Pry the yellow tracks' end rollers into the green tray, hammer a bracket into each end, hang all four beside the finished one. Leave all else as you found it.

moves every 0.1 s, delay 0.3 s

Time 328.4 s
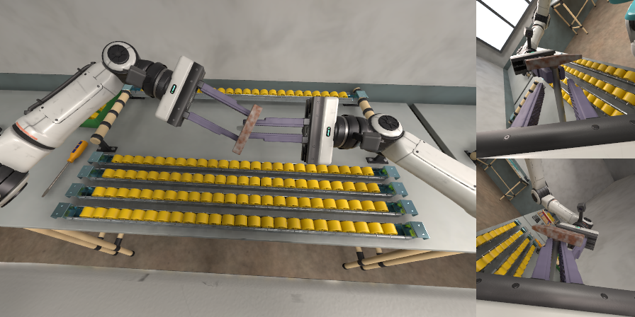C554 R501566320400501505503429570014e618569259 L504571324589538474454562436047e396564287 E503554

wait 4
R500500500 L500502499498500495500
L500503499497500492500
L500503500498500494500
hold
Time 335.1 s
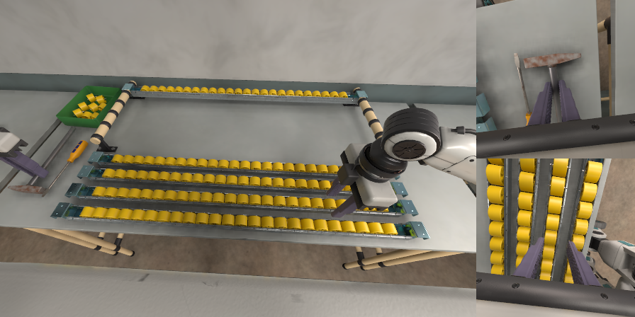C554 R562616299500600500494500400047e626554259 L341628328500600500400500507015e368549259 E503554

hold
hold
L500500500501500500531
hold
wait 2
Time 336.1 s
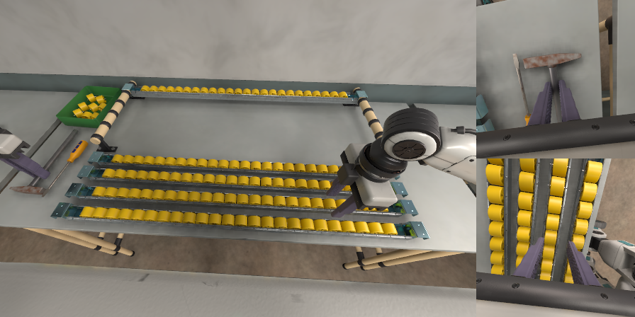C554 R562616299500600500494500400047e625554259 L341628328500600500400500507029e368549259 E503554

L501490500
L501472500500501500500
L513466498500507500500
L535476493500516500500
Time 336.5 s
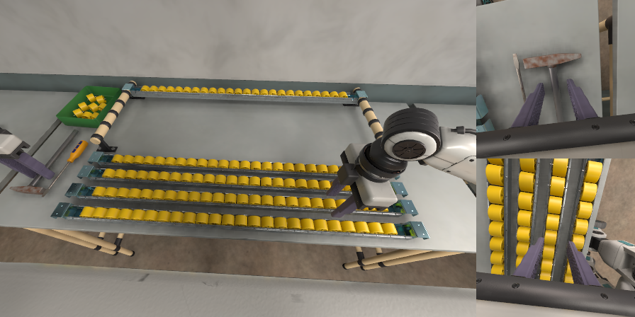C554 R562616299500600500494500400047e625554259 L341627328500600500400500507046e368548258 E503554

L551487488500522500500
L557491486500525500500
L559494486499526499500
L560497487499526499500
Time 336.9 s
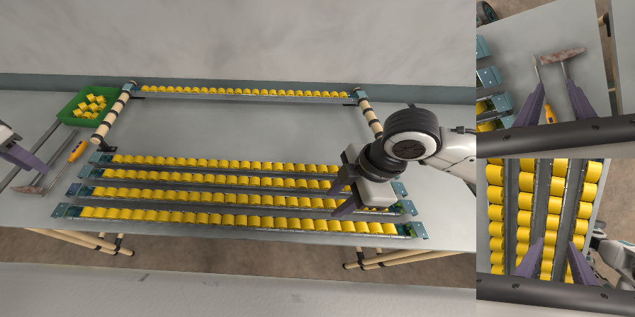C554 R562616299500600500494500400047e625554259 L354616325499600501404499527046e364542250 E503554

L560498487499526499500
L560499487500526499500
L560499487500526499500e501502505
L560500487499526499500
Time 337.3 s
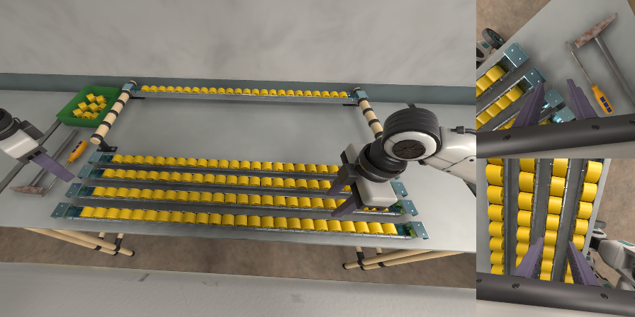C554 R562616299500600500494500400047e625554259 L379614319499600500421499562046e363539246 E503554

L559499487499526499500
L559499486499526499500
L559499487500526499500
L559500488500526499500
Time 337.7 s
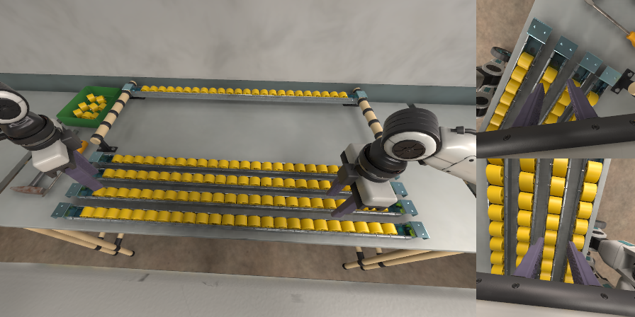C554 R562616299500600500494500400047e625554259 L405614314499600500451499587046e364542251 E503554

L558504488500526500500
L557509487500525500500e525524535
L544509490500519500500
L521504496500509499500
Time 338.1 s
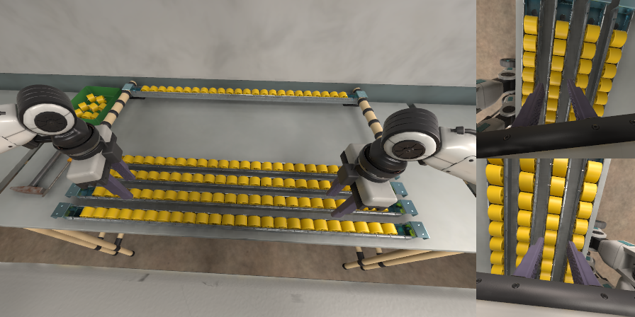C554 R562616299500600500494500400047e625554259 L431614308500600501488499599046e371552263 E503554

L505501499500502499500
hold
hold
B504500500
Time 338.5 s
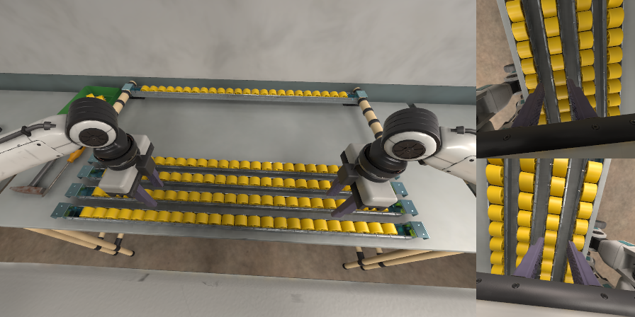C554 R562616299500600500494500400047e625554259 L443616305500600501506499600046e377557270 E503554

B516500500
B532500500
B546500500
B553500501
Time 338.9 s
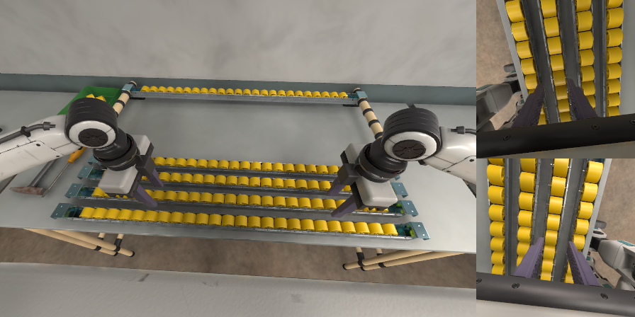C554 R562616299500600500494500400047e626554260 L443616306500600501506499600046e376557271 E503554

B552500501
B545500500
B532500500
B516500500
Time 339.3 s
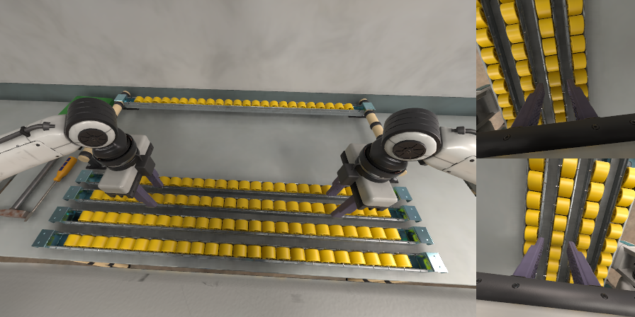C554 R562616299500600500494500400047e625554258 L442616305500600501506499600046e376557270 E503554

hold
hold
hold
hold
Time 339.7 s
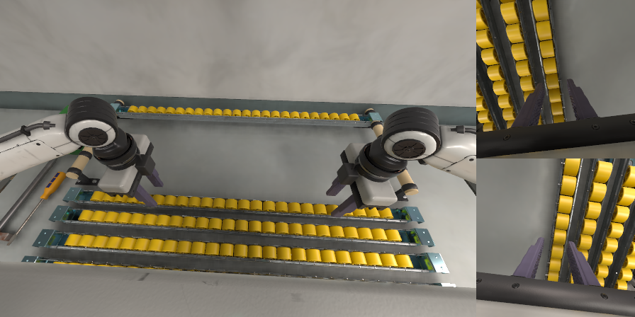C554 R562616299500600499494499400047e625554258 L442616305500600501506499600046e376557270 E503554

hold
hold
R501510499 L501510499
R502521498 L501521499499500500500
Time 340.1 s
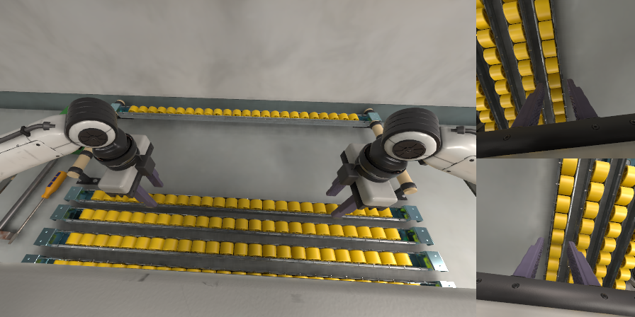C554 R562616299500600500494500400047e625554259 L443616305500600501506499600046e376557270 E503554

R502526498 L501525499
R501523499 L500522500
R500514500 L500514499
hold
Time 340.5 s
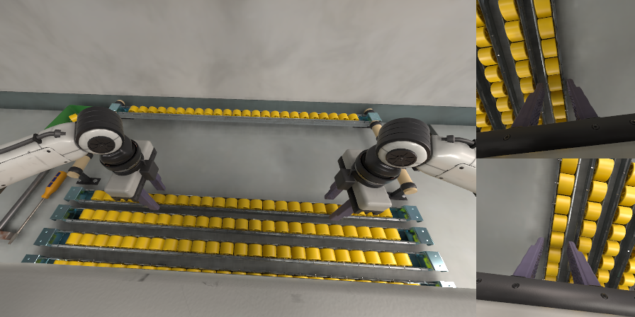C554 R563623298500600499494499400047e625556257 L443623305500600500506500600046e377559269 E503554

hold
L500500500
hold
hold
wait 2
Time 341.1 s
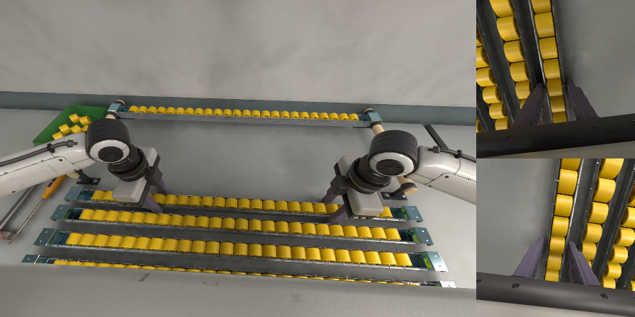C554 R563627298500600500494500400047e625558256 L443627305500600500506500600046e377560269 E503554

hold
R500500500500500500460 L500500500500500500460
R500500500500500500460 L500500500500500500460
R500500500500500500460 L500500500500500500460
L500500500500500500461
R500500500501500500490
R500500500501500500490
R500492500500500500490 L500492499
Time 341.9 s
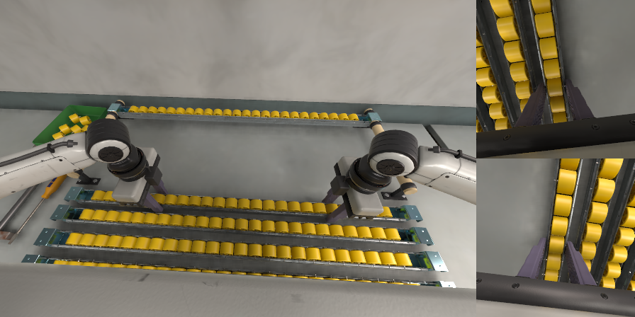C554 R563627298500600499494499400039e625557257 L443627305500600500506500600040e377560268 E503554

R500478500 L500477499
R500465501 L500465501
R500460500 L501460500
R500461500 L500461500
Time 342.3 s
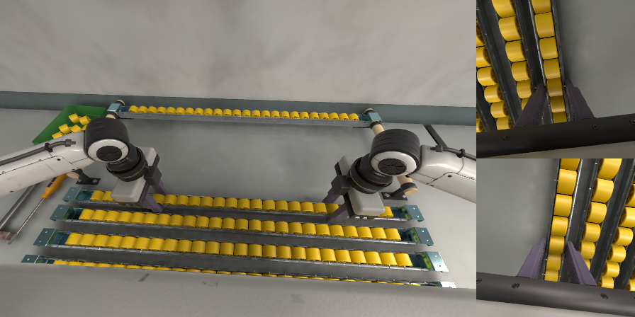C554 R563623298500600499494499400040e626556256 L443623304500600500505500600040e377559269 E503554

R500463500 L500462500
R500472500 L500471500
R500486500 L500486500
hold
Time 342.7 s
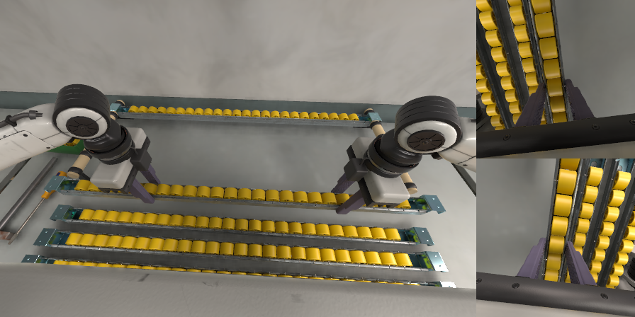C554 R563607298500600500494500400040e626551259 L443607305500600500506500600040e377554272 E503554

hold
L500498500
hold
hold
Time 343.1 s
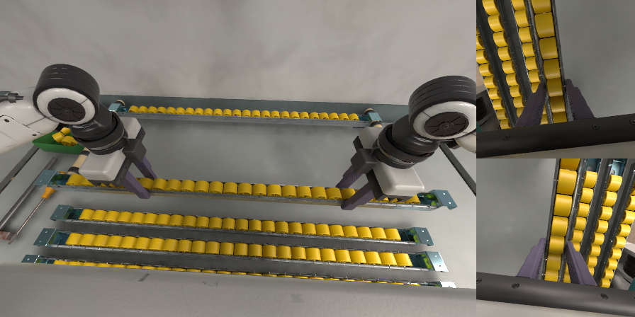C554 R563603298500600500494500400040e626550260 L443603305500600500506500600040e377553273 E503554

R500499499
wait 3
R500499522 L501498521
R501499544 L502498543
R502499554500500499500 L503499553e516492524
R502498553 L503499553e517489524
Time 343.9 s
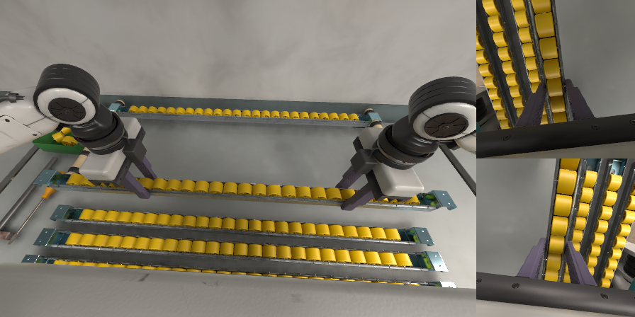C554 R563604302499600500494500400040e625551262 L443603308500600500506500600040e378554275 E503554

R501497552 L502497552e520494523
R501498552 L502497552e523497523
R502498553 L503497552e525496523
R502498553 L503497552e528495523
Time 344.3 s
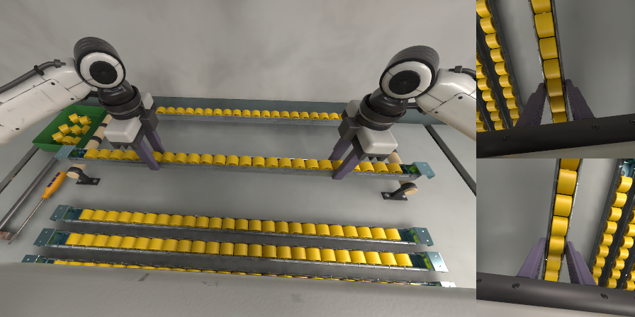C554 R563604324500600499494499400040e616552274 L444604331500600499506501600040e387552285 E503554

R501497553 L503497552e531493523
R501498553 L502498552e534490523
R501499551 L502499550e537488522
R501501546 L503501545e539489520
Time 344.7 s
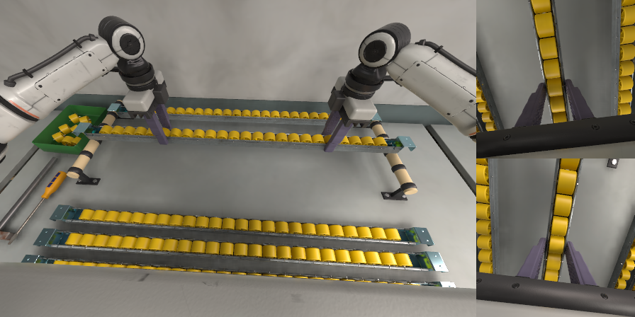C554 R564604347500600499495499400040e605550285 L444604353500600499505501600040e399549295 E503554

R501509529502500499500 L502509528e526496511
R500518512 L501518511e511505503
R499521502 L500521502e503509499
R499520500 L501520500e502509498
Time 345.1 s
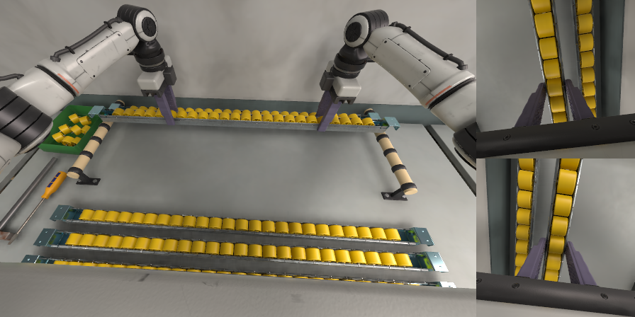C554 R565607364500600499495499400040e590546294 L445606371500600499505501600040e414546303 E503554

R500515500 L501515500500500500500e502506499
R500510500 L501510499
R499503499 L501503499
hold
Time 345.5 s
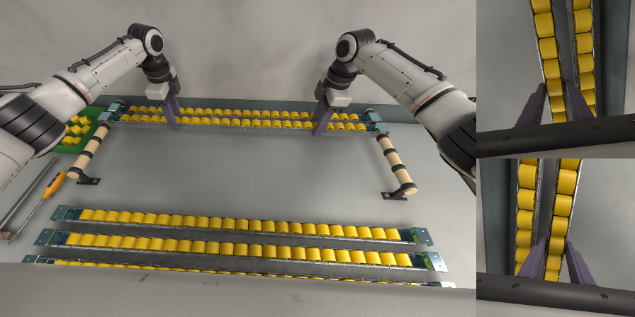C554 R565616365500600500495500400040e589550294 L445616372500600500505500600040e415550302 E503554

R499501500
hold
hold
R500498500 L500498500
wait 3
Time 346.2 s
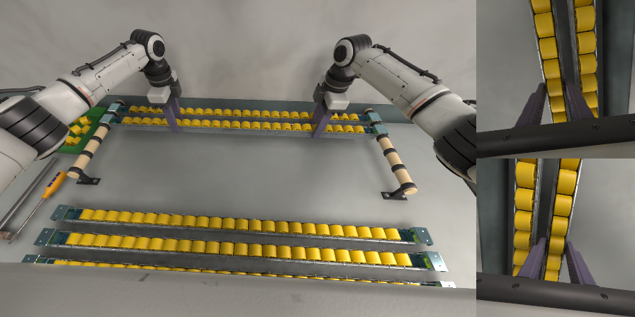C554 R565617365500600500495500400040e589551294 L445617372501600500505500600040e415550303 E503554

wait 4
R500498500500500500510 L500498499500500500510
R500500499500500500507 L500500499500500500507
hold
hold
R501500500
hold
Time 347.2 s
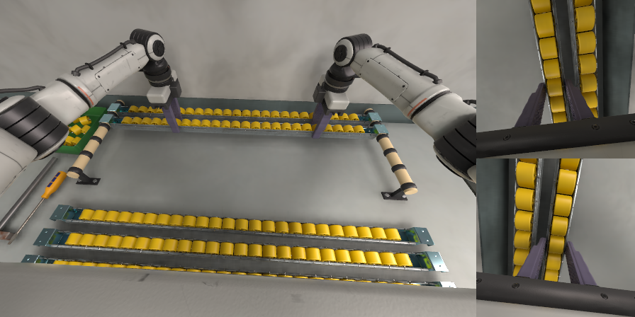C554 R565616365500600500495500400050e589551294 L445617372501600500505500600040e415550303 E503554

L500500500
R499490499 L500489500
R499474499 L500472499
R495472488 L503471487
